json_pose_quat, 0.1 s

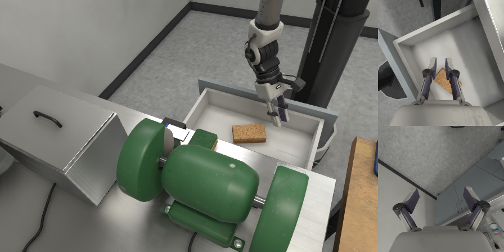R 563 -248 1178, 0 0 -100, 0 100 0, 96. L 411 432 910, -15 46 -87, 95 32 0, 20. Camera 755 841 1521, -11 -62 -78, -95 30 -11
{"right": {"position": [0.563, -0.248, 1.178], "rotation": [0.000, 0.000, -1.000, 0.001], "gripper": 0.096}, "left": {"position": [0.411, 0.432, 0.910], "rotation": [0.203, -0.566, -0.785, -0.148], "gripper": 0.020}}

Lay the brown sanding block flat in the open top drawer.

{"right": {"position": [0.564, -0.248, 1.178]}, "left": {"position": [0.419, 0.420, 0.894], "rotation": [0.202, -0.497, -0.835, -0.122], "gripper": 0.033}}
